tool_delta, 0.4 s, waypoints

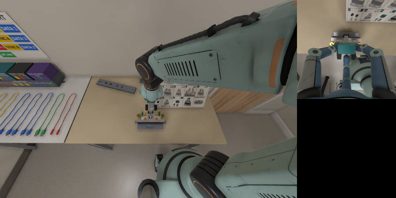R 14 437 263, 1 99 13, 88 5 -47, 33, tips 0 -30 146, 25 16 147, -12 7 142. Base. Head 0 58. Camera 705, 0 85 53, 100 0 0

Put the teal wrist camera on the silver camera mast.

R500500506500500500485t499512496i487485494m500500500 B500500500
